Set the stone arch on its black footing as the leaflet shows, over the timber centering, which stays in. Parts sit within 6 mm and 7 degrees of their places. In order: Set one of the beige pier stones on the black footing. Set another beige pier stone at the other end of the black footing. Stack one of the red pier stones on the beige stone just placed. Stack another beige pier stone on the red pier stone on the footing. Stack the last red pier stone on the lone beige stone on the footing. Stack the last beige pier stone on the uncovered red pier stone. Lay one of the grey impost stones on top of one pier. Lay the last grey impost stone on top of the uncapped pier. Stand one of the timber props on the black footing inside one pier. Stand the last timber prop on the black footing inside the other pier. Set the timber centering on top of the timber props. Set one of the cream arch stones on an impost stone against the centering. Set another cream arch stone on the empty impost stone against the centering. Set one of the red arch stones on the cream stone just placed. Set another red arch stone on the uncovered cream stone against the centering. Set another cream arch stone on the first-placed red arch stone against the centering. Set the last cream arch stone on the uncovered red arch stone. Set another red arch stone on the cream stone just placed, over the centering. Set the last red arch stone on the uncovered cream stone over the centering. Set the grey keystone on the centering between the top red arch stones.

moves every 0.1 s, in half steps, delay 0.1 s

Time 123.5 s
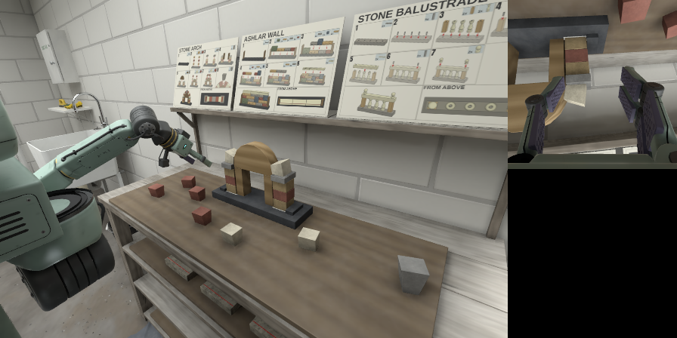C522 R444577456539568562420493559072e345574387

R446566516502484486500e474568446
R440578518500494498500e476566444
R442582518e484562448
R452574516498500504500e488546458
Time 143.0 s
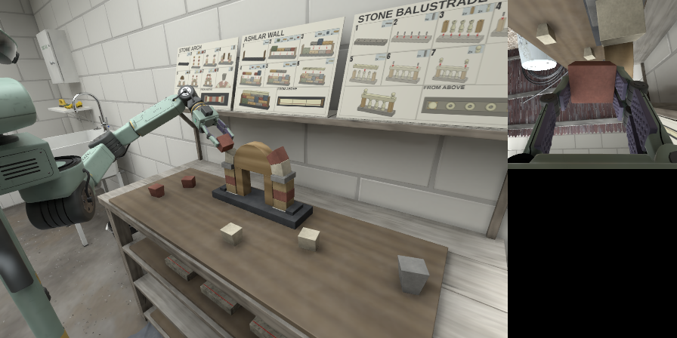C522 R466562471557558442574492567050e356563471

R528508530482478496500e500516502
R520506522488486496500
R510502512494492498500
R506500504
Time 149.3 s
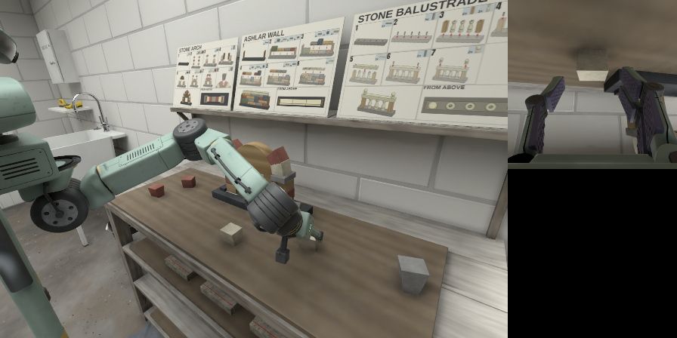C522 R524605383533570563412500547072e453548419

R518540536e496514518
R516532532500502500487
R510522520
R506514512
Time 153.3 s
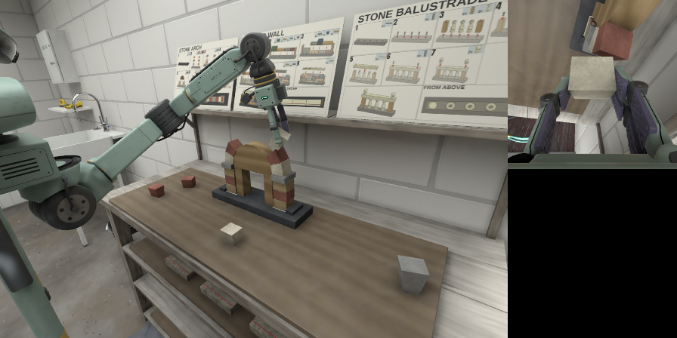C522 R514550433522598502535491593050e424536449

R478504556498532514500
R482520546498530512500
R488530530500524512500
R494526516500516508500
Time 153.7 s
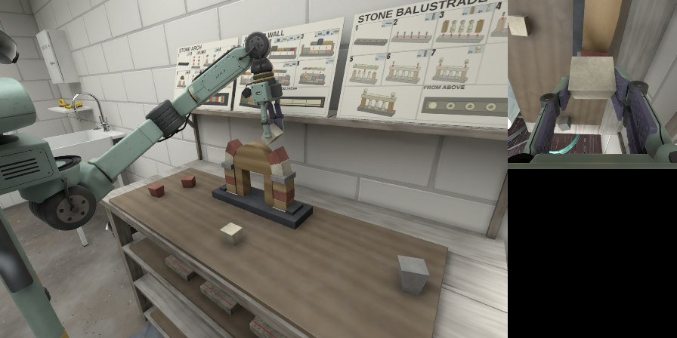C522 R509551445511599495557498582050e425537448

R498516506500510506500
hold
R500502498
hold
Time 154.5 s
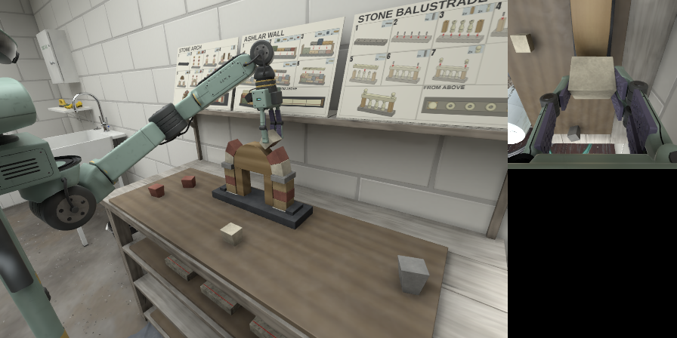C522 R509555447506600494564500577050e426539449

R502516498
R500516498
R500514498
R500512500e496500504
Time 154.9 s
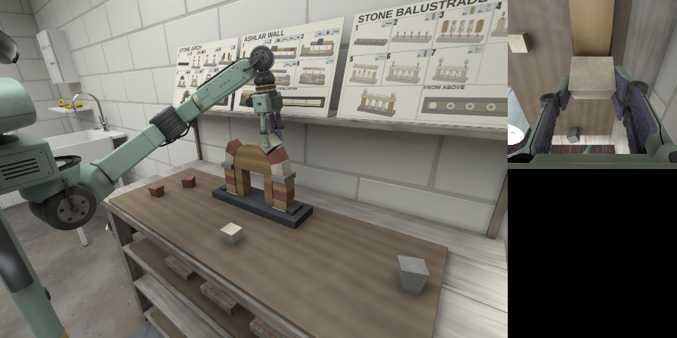C522 R509559447507600495564500577050e426541450

R500508500
R500504500500500500513
hold
hold
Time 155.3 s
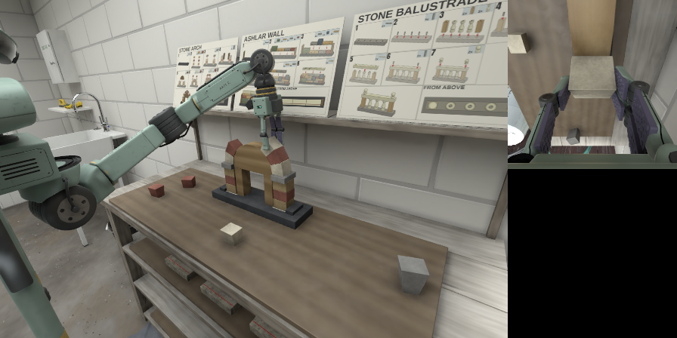C522 R509561446507600494564500577054e425542451

hold
R500498500
R498490500
R498478502
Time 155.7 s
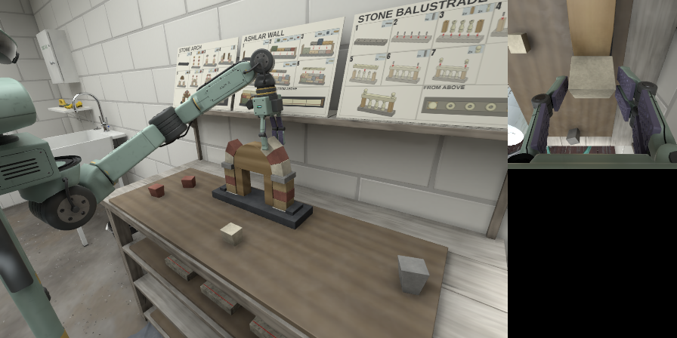C522 R509560447507600494564500577063e425542451

R498458502
R494440500500502500509e504454472
R482440484502514500500e488446478
R468452466502528500500e474456492
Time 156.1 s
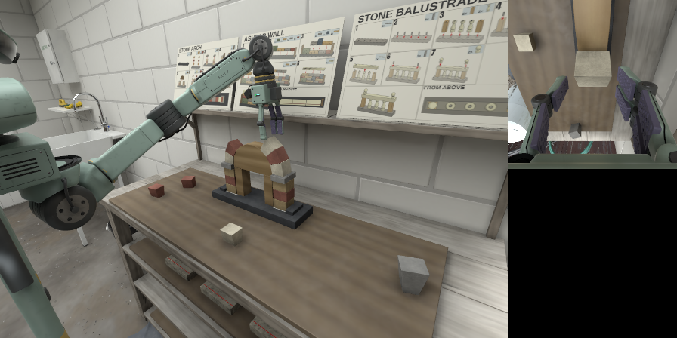C522 R508550447506600494565500576065e426536447

R458472452502534500500e464474508
R454490444502536500500e462492520
R452508442502538500500e466506528
R454522442502538502500e470514528
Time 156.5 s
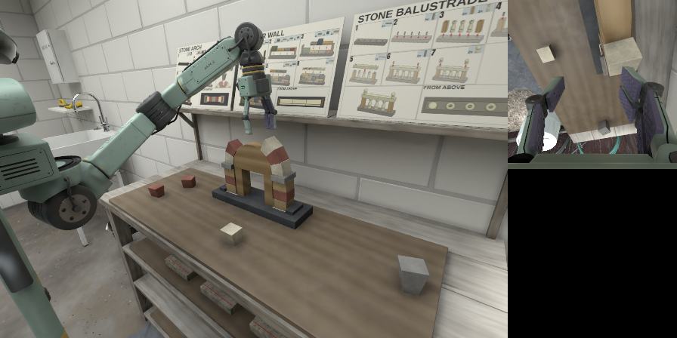C522 R498545435506600495583498556072e419530448

R456534444500536502500e476520526
R458540448500536502500e480526526
R462546452500538502500e486532526
R464552454500536502500e490534524
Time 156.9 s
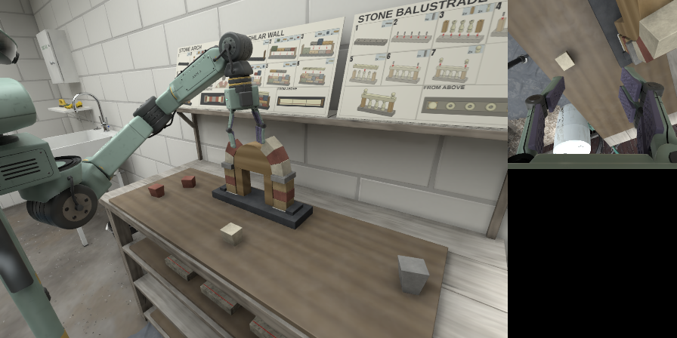C522 R489553424504600496595498531072e413533455

R466556458502536502500e492536522
R470558462502536500500e484522518
R474562464500536500500e480510514
R474566466500538502500e488520514
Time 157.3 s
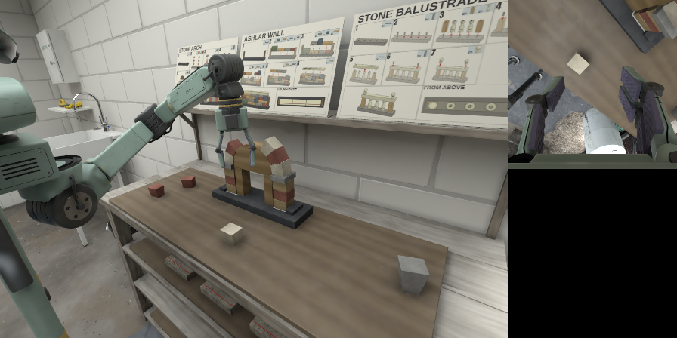C522 R482566415503600497600497503072e410540459

R476568470500538502500e498536516
R478570474500536502500e500542516
R480570476502536500500e492518510
R484572478502536500500e490512508
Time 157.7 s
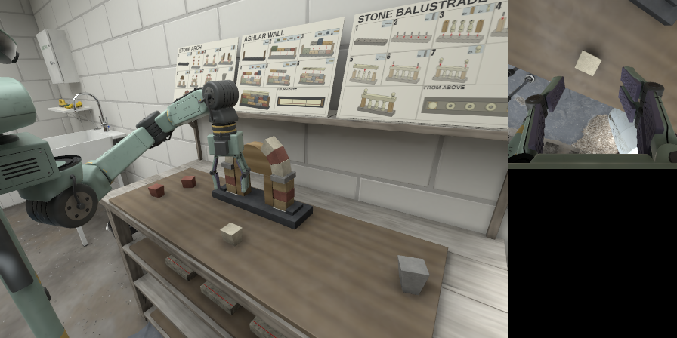C522 R476581408501600497597499475072e408546463

R486572484502536500500e496526510
R490574488500536500500e504540510
R492570490500534500500
R494562492502530500500
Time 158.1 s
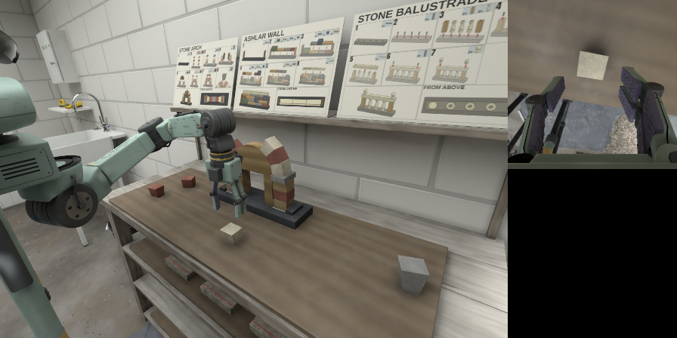C522 R474597405500600499586499449072e407551465

R496546496502522500500
R498528498500514500500
R500512500500506500500
hold
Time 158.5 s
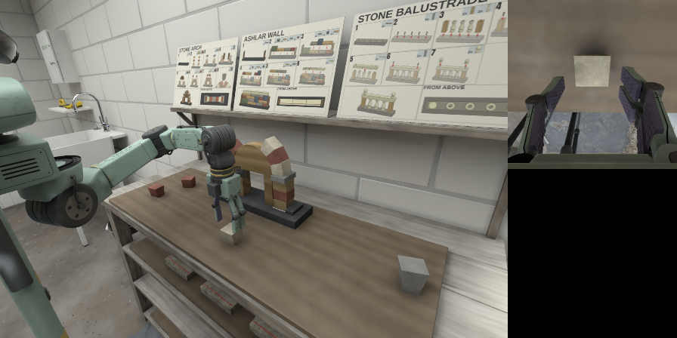C522 R473606404500600500578500437072e408558466

hold
hold
R500512500
R500526500500500500492
R500536500e500514502
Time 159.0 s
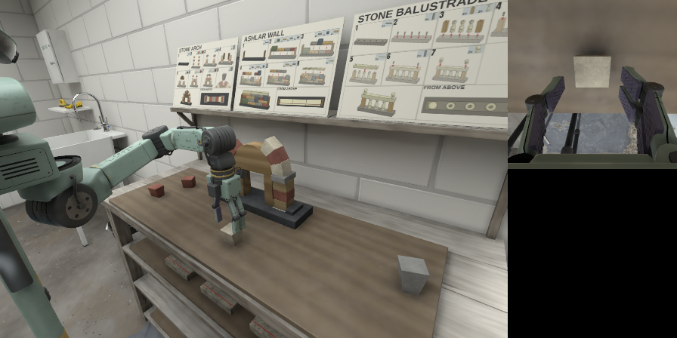C522 R473607404500600500578500437072e409559466

R500538500500500500487e498510502
R500530500
R500516500
R500508500
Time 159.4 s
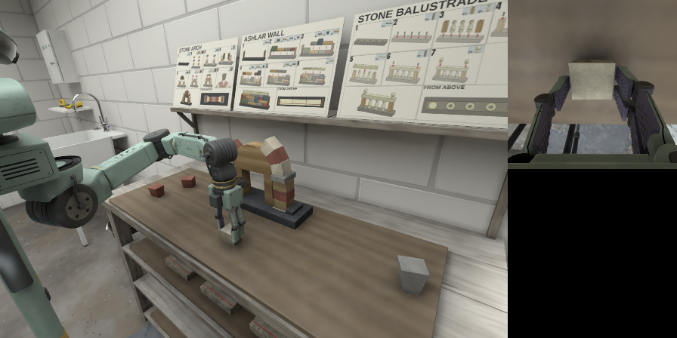C522 R473615404500600500577500437059e408562466

hold
hold
R500500500500498500484
hold
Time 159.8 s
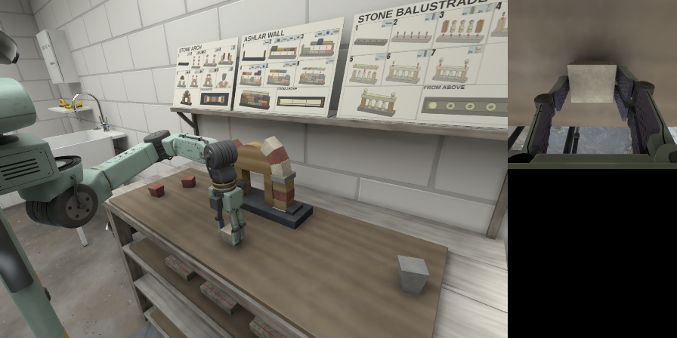C522 R473616404500600500578500437059e408563467

hold
hold
hold
hold
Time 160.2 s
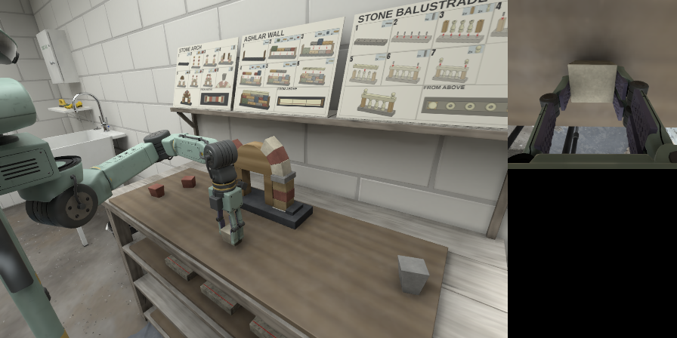C522 R473616404500600500578500438050e408563467

R500498500
R500488500500502500504
R500476502500500498500
R502460506498494498500
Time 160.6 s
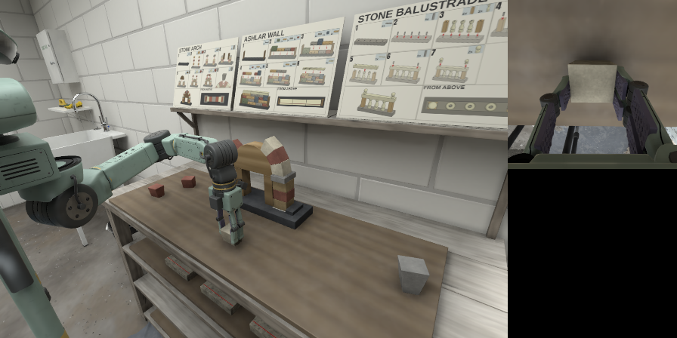C522 R473615404500600500578500437050e408562467

R506446512494486500500
R512438526488476500500e480482504
R516438538484470498500e470484508
R514436544482466498500e464488510
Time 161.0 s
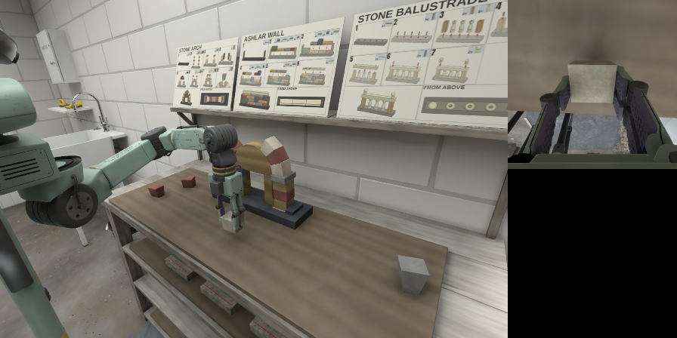C522 R474604407501600495584497446050e406559467

R510436544484466498500
R506436544484466498500
R502436542484466498500
R496436542484468498500e462486506
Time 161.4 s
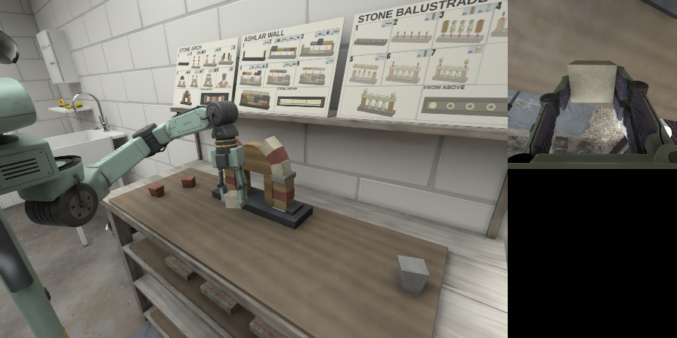C522 R477590417505598482595490470050e398557469

R492434544482466498500e458486506
R488434544482466498500e458484504
R486438544484466498500e458488504
R482440544484466498500e458486502
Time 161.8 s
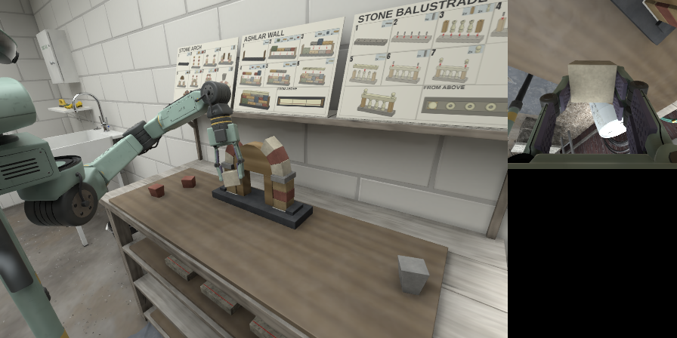C522 R475576426513595471599486497050e389554471

R480440544482468498500e456490502
R480442548482466498500e458490500
R480446552482466498500e458492500
R482452556484468498500e464496500
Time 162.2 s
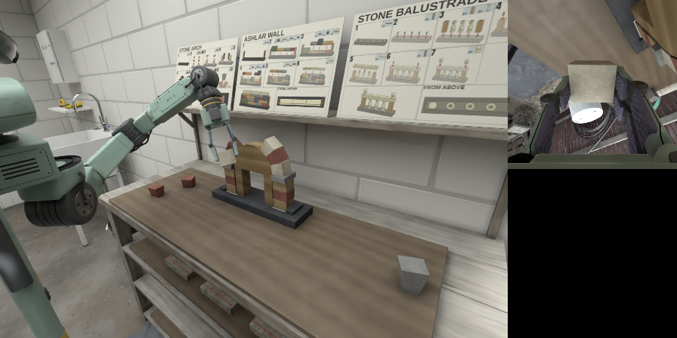C522 R471563437523590464596486525050e379552471

R488460562484468500500e470494498
R500470570482466498500e474496498
R512480574482466498500
R524494572484466498500
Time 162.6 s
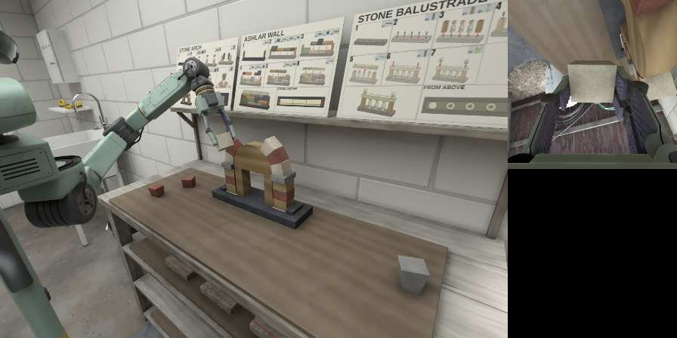C522 R469554451534585459586490550050e373551471

R532504568484466498500
R536508560486470498500e506508502
R534510548488474498500e508506502
R524508532492482498500e506508502
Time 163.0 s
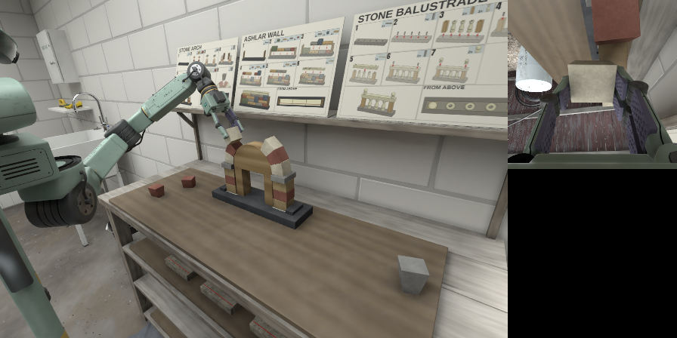C522 R475554466545579458571498571050e374553471

R516506520496488498500e500504500
R508502508
R502498500500498500500
hold
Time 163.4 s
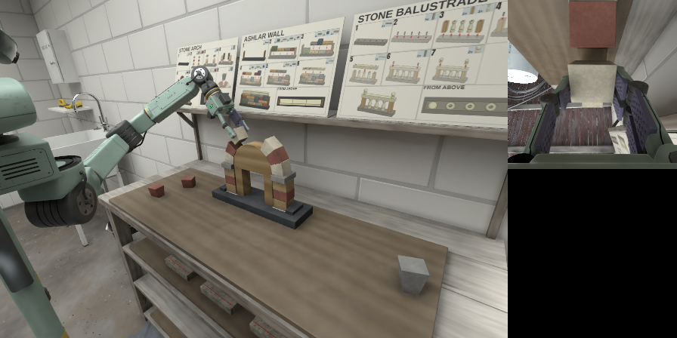C522 R479555471550577459563500577050e375554472

hold
R500506500
R500514500498500498500
R500518500
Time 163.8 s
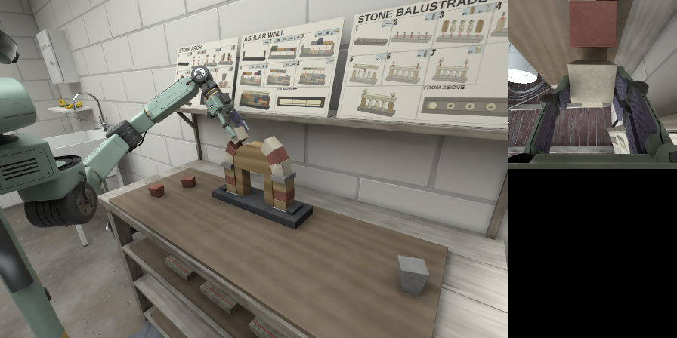C522 R479555471550577460563500578050e375554472

R498516502
R498514500
R498512500
R500508500
